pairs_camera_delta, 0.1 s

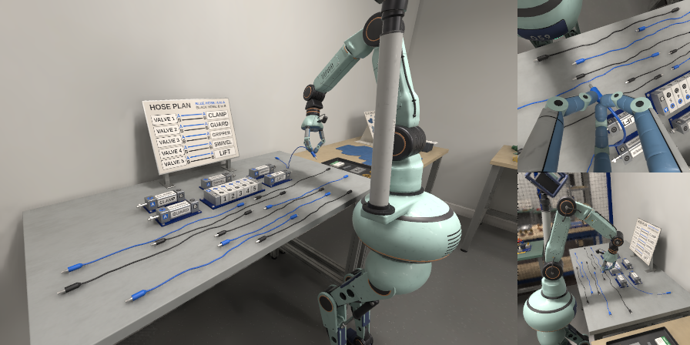R 227 -98 1098, -8 99 -8, -99 -7 15, 6, tips 0 -19 146, 7 -1 141, -7 -1 141. Base. Camera 1321, 3 -93 -36

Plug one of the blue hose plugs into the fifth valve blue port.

position x=-49 y=+1 z=-6 rotation rx=+2.1 ry=-7.4 rz=+6.6 grip=+1 thumb thumb_x=+0 thumb_y=+2 thumb_z=-1 index index_x=-13 index_y=-3 index_z=-8 middle middle_x=+14 middle_y=-3 middle_z=-9 | base forward=+0 left=+0 turn_left=+0.0
